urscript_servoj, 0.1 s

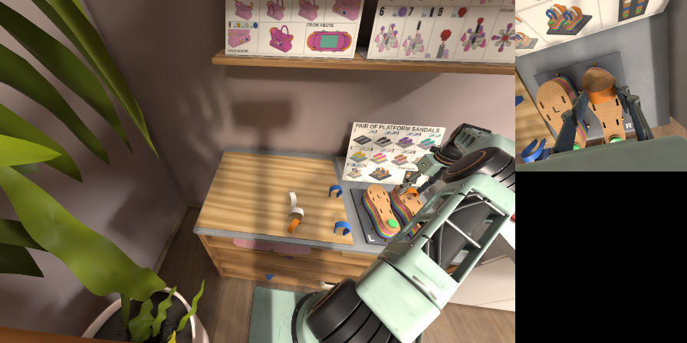R joints 49 65 18 45 -17 71 -36, 541 -456 118, 2 0 -100, 0 -100 0, 59. Torso joints 377. Base. Camera 1 144 714, 69 8 -72, 12 -99 0
servoj([0.8549, 1.1321, 0.3195, 0.7857, -0.2880, 1.2404, -0.6244])
rq_move(145)
set_torso([0.377])
set_base([0.000, 0.000, 0.0000])

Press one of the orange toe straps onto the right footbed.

servoj([0.8498, 1.1400, 0.3162, 0.7731, -0.2907, 1.2490, -0.6233])
rq_move(160)
